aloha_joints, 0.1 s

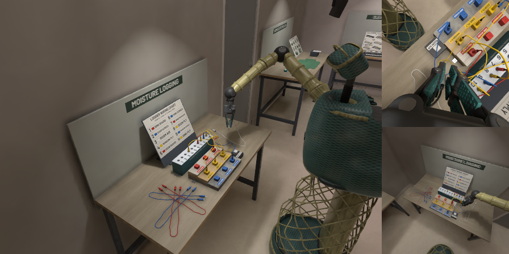R joints 127 34 44 106 -48 -53 116, 709 -105 229, -7 28 -96, 95 31 2, 11. Torso joints 731. Base. Camera 300 1427 1166, 36 -77 -52, -91 -40 -5
[2.212, 0.598, 0.763, 1.857, -0.844, -0.918, 2.026, 0.10, 0.731, 0.000, 0.000, 0.000]

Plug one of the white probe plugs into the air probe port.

[2.263, 0.453, 0.721, 1.944, -0.990, -0.894, 2.150, 0.00, 0.732, 0.000, 0.000, 0.000]
